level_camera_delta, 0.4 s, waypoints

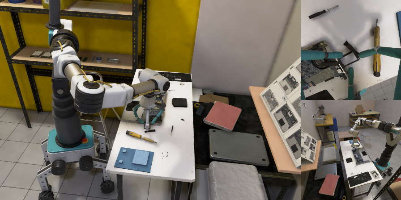R 18 919 1009, -1 100 -7, -88 -4 -47, 44, tips 0 -28 167, 25 14 168, -24 14 168. Camera 1668, 2 59 81, 100 -4 0

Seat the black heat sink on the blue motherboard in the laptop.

R500511500500500500499t500500500i500500500m500500500
